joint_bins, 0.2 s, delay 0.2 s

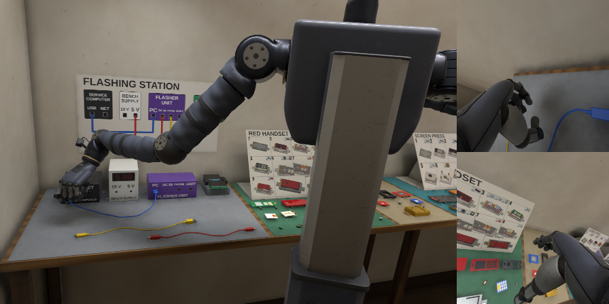R joints 70 44 -76 125 -137 89 -104, 492 -129 1116, 0 0 -100, 100 0 0, 96, tips 15 -12 123, 21 106 124, 4 106 125, -13 107 122, -28 104 102. L joints -9 37 59 57 -11 -88 96, 74 771 862, 0 1 -100, 93 -37 0, 13, tips 18 -27 106, 17 -67 107, 6 -43 74, -10 -40 66, -21 -39 60. Torso joints 851. Base. Camera -783 142 1341, 95 15 -27, 18 -98 8

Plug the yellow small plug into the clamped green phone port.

128 128 128 128 128 128 128 255 128 128 128 128 128 128 128 128 128 128 128 128 128 128 128 131 128 135 125 123 115 144 36 128 128 128 128 128 128 128 128 128 128 128 128 128 128 128 128 128 128 128
